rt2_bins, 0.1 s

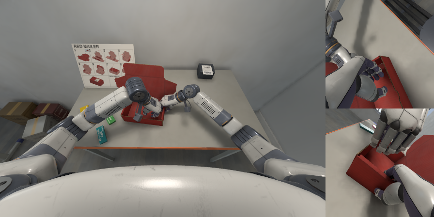R 504 -16 815, 1 15 -99, 7 99 15, 3, tips 17 45 122, 21 64 124, 5 63 124, -12 63 121, -27 64 109. L 432 75 888, 15 37 -92, -8 93 37, 24, tips 15 -27 125, 22 -66 125, 4 -66 125, -13 -67 122, -28 -69 109. Base. Head 0 56. Camera 120 1 1406, 56 0 -83, 0 -100 0

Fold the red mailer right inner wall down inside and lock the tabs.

0 128 128 128 128 128 128 255 127 128 128 128 128 128 128 128 128 128 128 128 128 128 128 126 115 129 133 124 126 192 128 128 128 128 128 128 128 128 128 128 128 128 128 128 128 128 128 128 128 128
